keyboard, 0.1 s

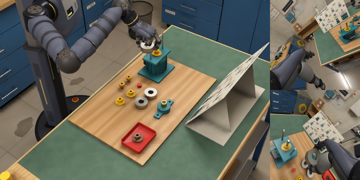R 23 999 1298, 0 100 0, 98 0 -21, 53, tips 15 13 125, 24 81 125, 7 81 125, -10 42 56, -22 41 51. L 13 930 1802, 0 100 0, -89 0 45, 96, tips 15 12 123, 21 -106 124, 4 -106 125, -13 -107 122, -28 -104 102. Base. Camera 1261, -2 70 71, 100 3 0

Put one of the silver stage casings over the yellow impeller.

R> d9 r2 w21 x15
